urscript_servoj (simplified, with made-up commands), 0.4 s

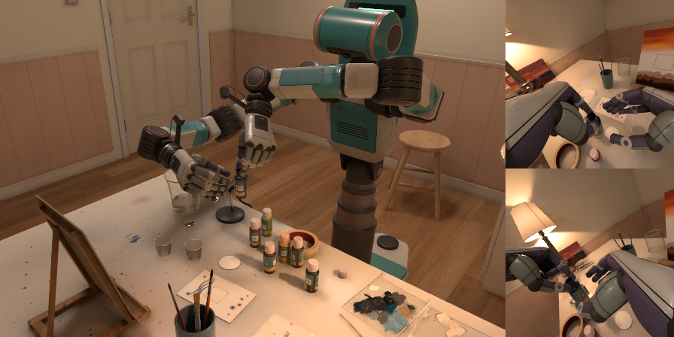R joints 78 21 -45 50 124 -80 -2, 648 -23 939, -61 71 -35, 73 67 8, 46, tips 15 17 122, 21 78 123, 4 78 123, -13 79 119, -28 80 107. L joints 124 14 -104 95 71 -97 142, 621 5 959, 33 -16 -93, -52 -85 -4, 0, tips 15 -36 121, 15 -65 122, 7 -33 73, -8 -29 66, -17 -31 59. Torso joints 244. Camera 1258 627 1398, -66 -61 -44, -68 74 0
right: servoj([1.3644, 0.3643, -0.7785, 0.8696, 2.1635, -1.3984, -0.0264])
right: rq_move(128)
right: set_thumb([0.015, 0.017, 0.122])
right: set_index([0.021, 0.078, 0.123])
right: set_middle([0.004, 0.078, 0.123])
right: set_ring([-0.013, 0.079, 0.119])
right: set_little([-0.028, 0.080, 0.107])
left: servoj([2.1596, 0.2506, -1.8160, 1.6587, 1.2435, -1.6846, 2.4868])
left: rq_move(255)
left: set_thumb([0.015, -0.036, 0.121])
left: set_index([0.015, -0.065, 0.122])
left: set_middle([0.007, -0.033, 0.073])
left: set_ring([-0.008, -0.029, 0.066])
left: set_little([-0.017, -0.031, 0.059])
set_torso([0.244])

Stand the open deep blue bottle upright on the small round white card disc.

right: servoj([1.4582, 0.3141, -0.7696, 0.6413, 2.1612, -1.5105, -0.1097])
right: set_index([0.021, 0.079, 0.123])
left: servoj([2.1040, 0.2849, -1.8420, 1.6656, 1.1633, -1.5863, 2.4205])
left: set_thumb([0.016, -0.042, 0.119])
left: set_index([0.016, -0.061, 0.122])
left: set_ring([-0.008, -0.029, 0.065])
left: set_little([-0.016, -0.031, 0.060])
